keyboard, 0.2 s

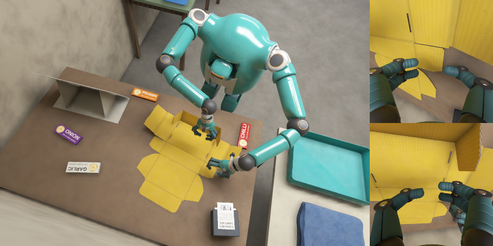R 155 1041 476, 1 98 -19, 94 -7 -32, 25, tips 0 -22 128, 12 20 130, -12 21 130. L 212 1112 316, -46 88 10, 76 45 -48, 45, tips 0 32 129, 12 -31 131, -12 -31 130. Base. Camera 1146, 5 88 47, 100 -5 0

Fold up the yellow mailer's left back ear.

R> d43 r7 w12 k1 q2 l1 z5 L> d1 f8
